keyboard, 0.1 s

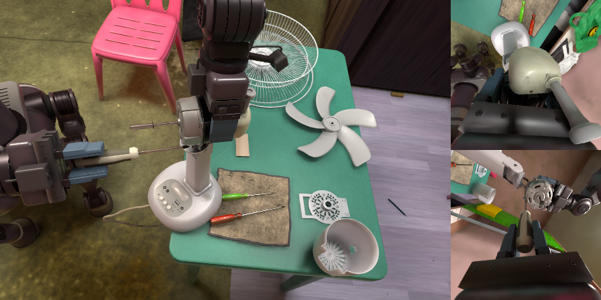R -156 410 214, 97 5 25, -13 -76 64, 25. L 23 393 296, -4 97 -24, 25 -22 -94, 74. Camera 1447, 9 86 51, 99 -10 0

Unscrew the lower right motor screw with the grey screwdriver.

R> f2 i12 e1 j3 x25 L> x9
